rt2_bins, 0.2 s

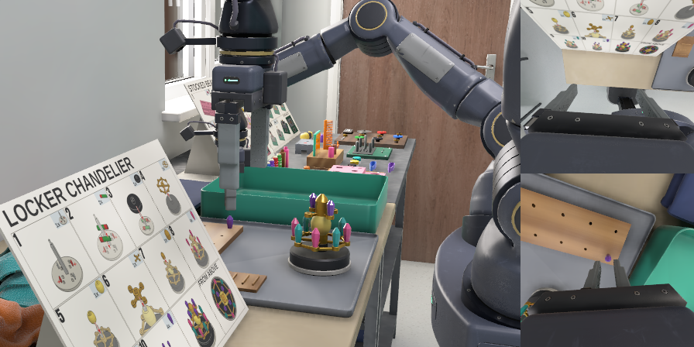R 601 -294 73, -1 1 -100, 38 -93 -1, 23. L 401 280 281, 0 0 -100, 0 -100 0, 110. Base. Camera 167 1071 461, 26 -94 -22, -96 -27 2

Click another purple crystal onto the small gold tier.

0 129 127 122 127 128 130 201 128 128 128 128 128 128 0 128 128 128
